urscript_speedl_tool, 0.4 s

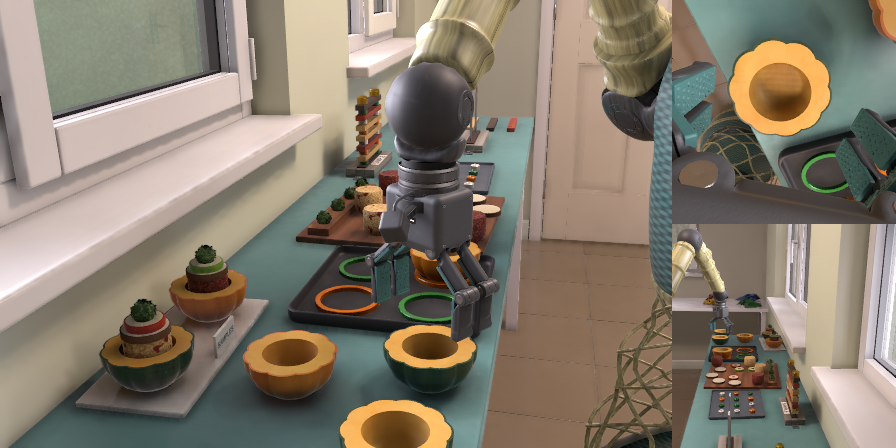R 90 350 714, 0 100 0, -61 0 79, 112. Camera 431, -1 32 95, 100 4 0

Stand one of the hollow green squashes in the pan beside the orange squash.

speedl(in_tool([0.005, -0.003, 0.000, 0.00, 0.00, 0.00]), a=5)
rq_move(0)
